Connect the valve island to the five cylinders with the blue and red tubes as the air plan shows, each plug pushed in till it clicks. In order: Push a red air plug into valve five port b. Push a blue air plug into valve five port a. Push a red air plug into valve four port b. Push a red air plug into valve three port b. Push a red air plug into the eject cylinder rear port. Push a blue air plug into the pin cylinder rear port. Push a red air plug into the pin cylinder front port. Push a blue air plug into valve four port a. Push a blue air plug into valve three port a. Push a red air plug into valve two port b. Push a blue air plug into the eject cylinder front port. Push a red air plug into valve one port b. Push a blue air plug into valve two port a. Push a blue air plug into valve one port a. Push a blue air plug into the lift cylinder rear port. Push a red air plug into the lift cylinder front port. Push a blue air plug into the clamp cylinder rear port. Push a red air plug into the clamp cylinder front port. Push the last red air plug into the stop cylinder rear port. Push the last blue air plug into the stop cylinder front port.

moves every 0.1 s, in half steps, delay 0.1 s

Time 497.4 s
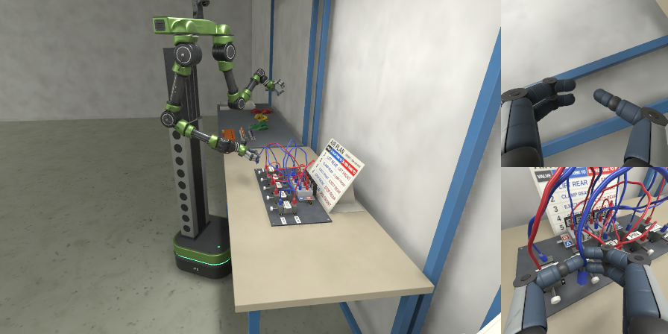C523 R514657649590533471471494404000t500490628i512507631m488508630e382600665 L563582825585516450507591541024t500521630i512480630m488480631e471601786

R551536480483504475500
R550534478485506476500
R543528476485506479500
R534520478487506482500
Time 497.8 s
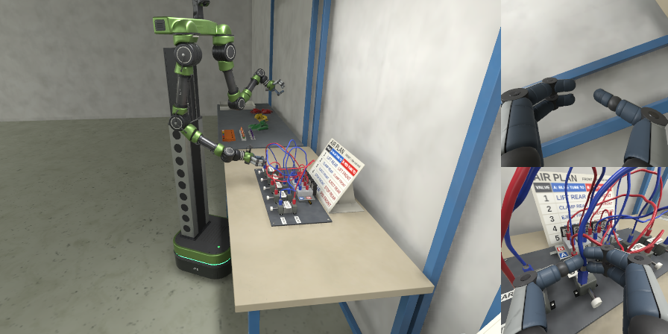C523 R524664646593515466467490406001t500490629i512507631m488509631e395604661 L563582825585516450507591541024t500521630i512480630m488480631e471601786

R524512482490506488500
R515508487493504492500
R508504493
R503502495499502498500
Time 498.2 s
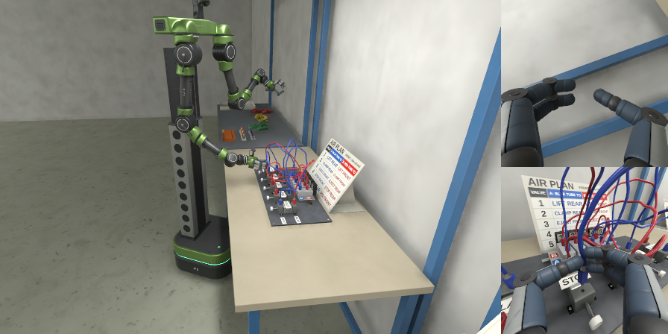C523 R528666643592507462463487408001t500490629i512507631m488509631e404606659 L563582825585516450507591541024t500521630i512480630m488480631e471601786

R500500497499502498500
hold
hold
hold
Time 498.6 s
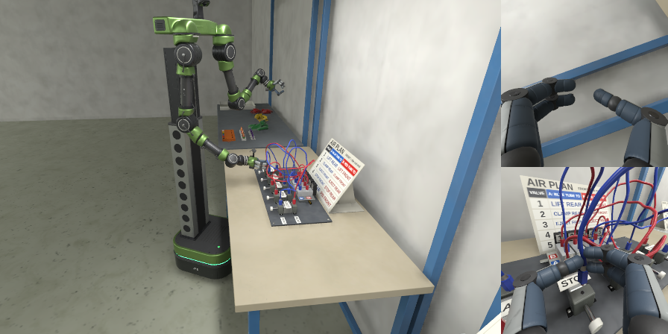C523 R529666642592506461462486408001t500490629i512507631m488509631e405606659 L563582825585516450507591541024t500521630i512480630m488480631e471601786

R497508500500500503500
R494516500500500506500
R494518500
R497514500
R497512500
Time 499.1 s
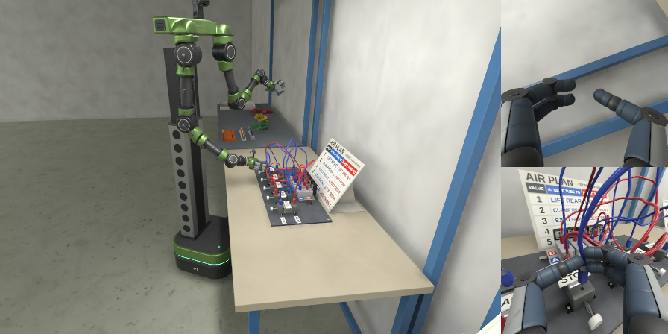C523 R529669642592508461463485408001t500490629i512507631m488509631e406606659 L563582825585516450507591541024t500521630i512480630m488480631e471601786

R499512498
R499514498
R499514498
hold
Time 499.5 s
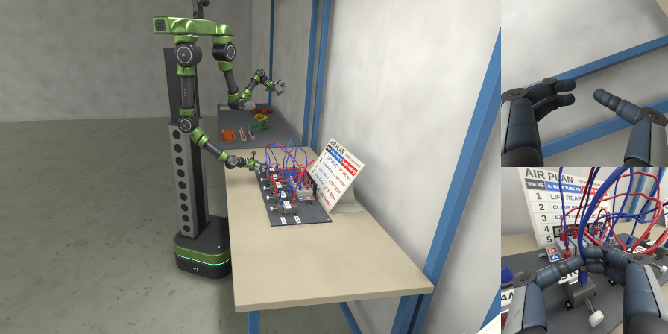C523 R529671643592508461463485408001t500490629i512507631m488509631e408606659 L563582825585516450507591541024t500521630i512480630m488480631e471601786

R497504500501500502500
Rt500507496i500493496
Rt500508495i500492496m500493496
Rt500510494i500491495m500492495
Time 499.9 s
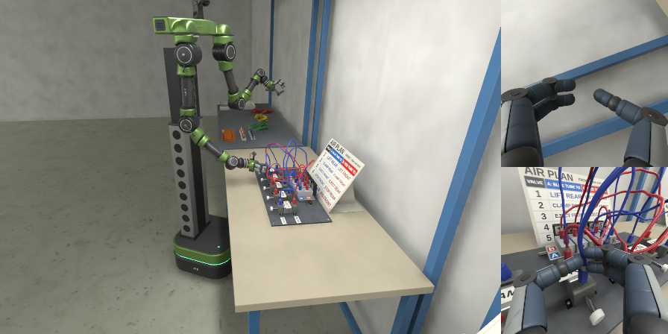C523 R529672643592508461463485408001t500490629i512507631m488509631e408606659 L563582825585516450507591541024t500521630i512480630m488480631e471601786

Rt500512492i500489494m500490494
R497506497t500513491i500488493m500489493
R497512497
R497518497501500502500
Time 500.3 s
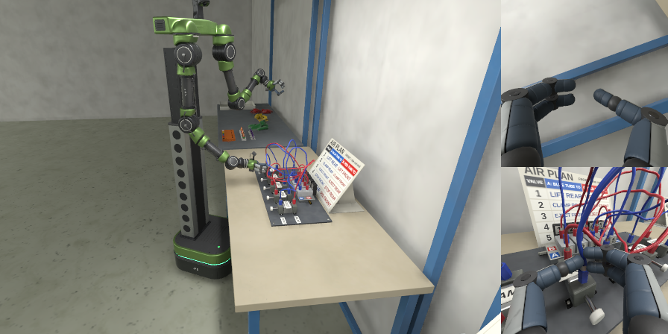C523 R529672643592508461463485408000t500490629i512507631m488509631e409606659 L563582825585516450507591541024t500521630i512480630m488480631e471601786

R497522500t500513491i500488493
R497522500
R496524498
hold
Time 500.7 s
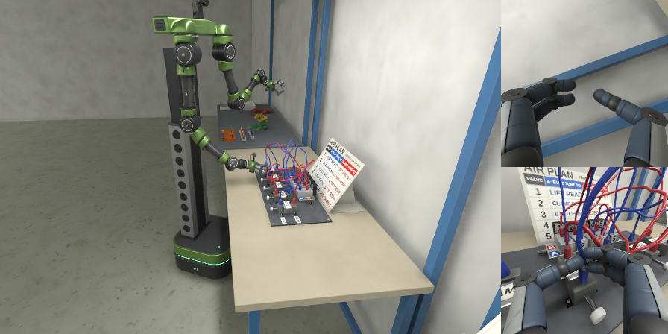C523 R529674643592508462463485408000t500490628i512507631m488509631e411606658 L563582825585516450507591541024t500521630i512480630m488480631e471601786

Rm500488493
R493506498
R493496498
R494490500
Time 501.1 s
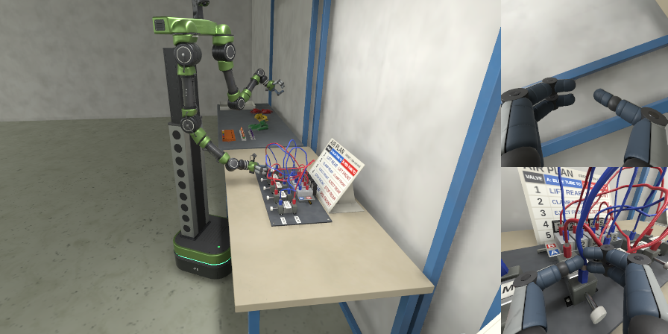C523 R529675642592509462463485408000t500490628i512507631m488509631e412606658 L563582825585516450507591541024t500521630i512480630m488480631e471601786

R494486500
hold
hold
hold
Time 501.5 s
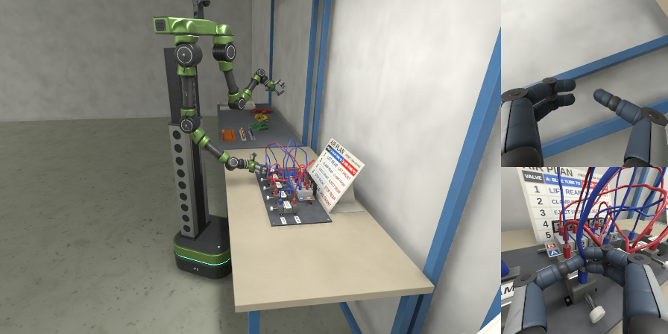C523 R529674642592510461463485408000t500490629i512507631m488508631e409606658 L563582825585516450507591541024t500521630i512480630m488480631e471602786

hold
hold
hold
hold
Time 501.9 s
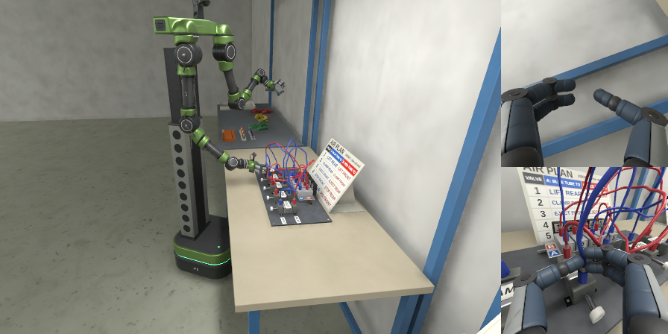C523 R529674642592509461463485408000t500490629i512507631m488508631e409606658 L563582825585516450507591541024t500521630i512480630m488480631e471601786

R493496501t500511492i500490494m500492494
R490498503t500503496i500499497m500499497
R487500503t500495500i500507499m500507499
R485498505t500493501i500510500m500509500
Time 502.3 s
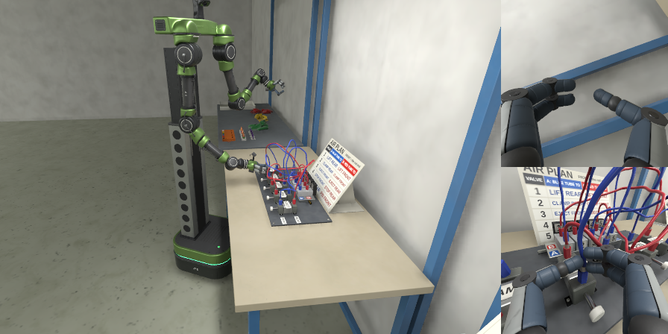C523 R528673643592509461463486408002t500489628i512508630m488508630e409606658 L563582825585516450507591541024t500521630i512480630m488480631e471601786

R475496508t500492501i500509500
R462492511500498500500t500495501
R444476514502488493500t500495500i500505500m500505500
R427454513502478487500t500497500m500504500
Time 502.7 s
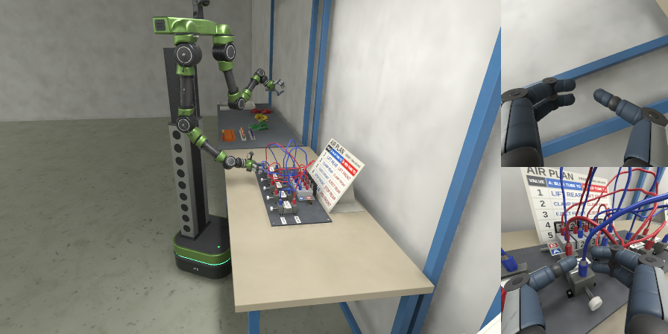C523 R524672644592509462464486408018t500481629i512517630m488517630e405606659 L563582825585516450507591541024t500521630i512480630m488480631e471601786

R419432501503470482500
R420422484503470482500
R437430446502478487500
R456446409502490496500t500496500i500505500m500504500
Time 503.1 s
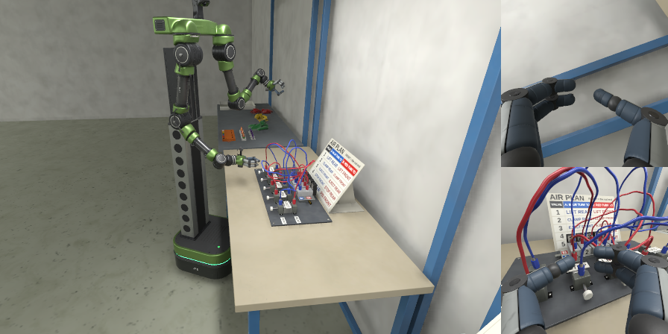C523 R510660644598500479479490403024t500479629i512520630m488520630e394603667 L563582825585516450507591541024t500521630i512480630m488480631e471601786

R465462383501500504500t500487501i500513501m500513501
R461472375502508511500t500480513i500520513m500520513
R448474378502512517500t500480516i500516515m500516515
R434470383503516521500i500509511m500509511
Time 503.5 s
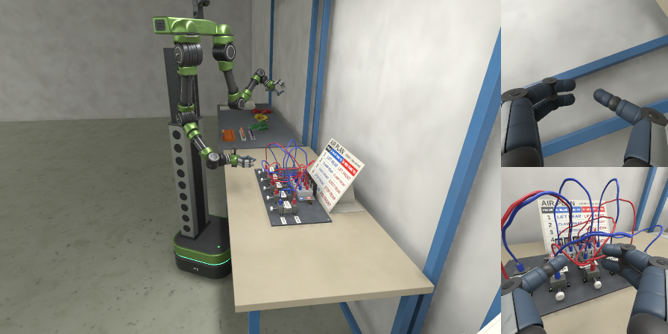C523 R503653625598504479480490403055t500463637i512536638m488535638e400603676 L563582825585516450507591541024t500521630i512480630m488480631e471601786

R422466391502518524500i500506505m500506505
R417464400502520524500
R417464413502518524500
R425468425503516521500
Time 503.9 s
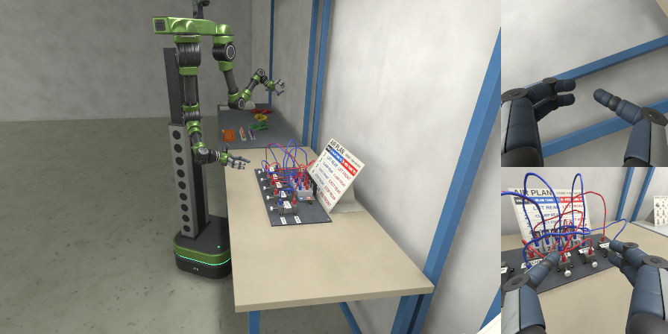C523 R490648606594518470472488405073t500454645i512544646m488544646e407603681 L563582825585516450507591541024t500521630i512480630m488480631e471601786

R439476442502512517500
R453482458502510511500
R472490477501506507500
hold
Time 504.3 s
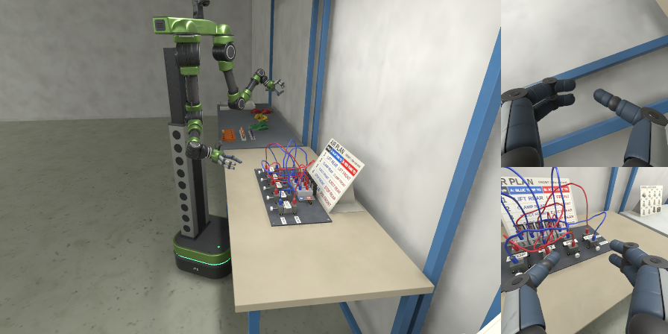C523 R480644597589528464467486407073t500454646i512544646m488544646e412603682 L563582825585516450507591541024t500521630i512480630m488480631e471601786

hold
R497500497
hold
hold
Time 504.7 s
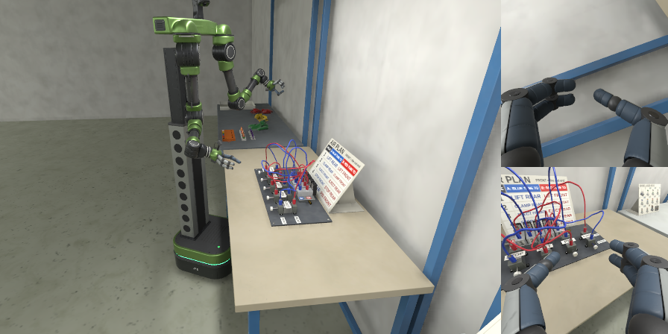C523 R479644596588529463466486407073t500454646i512544646m488544646e413603683 L563582825585516450507591541024t500521630i512480630m488480631e471601786

hold
hold
hold
hold
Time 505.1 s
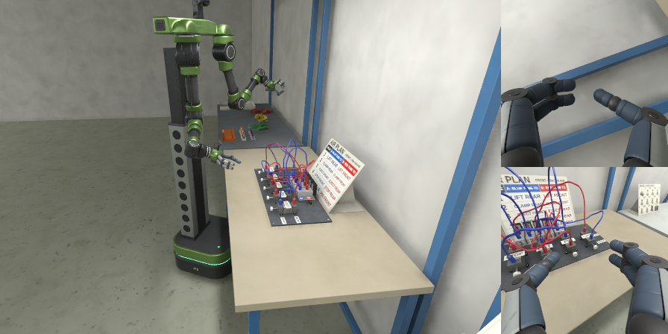C523 R479644596588529463466486407073t500454646i512544646m488544646e413603682 L563582825585516450507591541024t500521630i512480630m488480631e471601786

done
